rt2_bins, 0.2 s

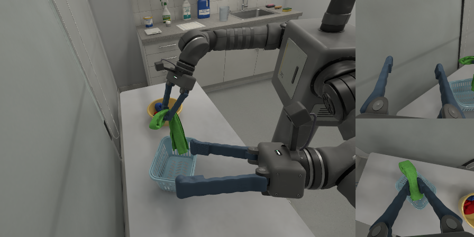R 544 176 1089, 40 39 -83, 70 -71 0, 7. L 428 480 1232, 100 -4 -7, -6 -91 -42, 124. Camera 403 682 1505, 15 -76 -64, -99 -12 -8

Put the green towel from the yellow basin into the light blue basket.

0 127 131 128 129 128 129 238 128 128 128 128 128 128 0
